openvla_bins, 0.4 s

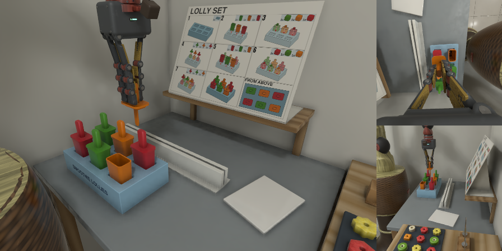R -122 -71 500, 0 90 43, -65 32 -69, 12. Camera 394, 1 -91 -42

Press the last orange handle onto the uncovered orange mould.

101 173 113 128 128 128 13
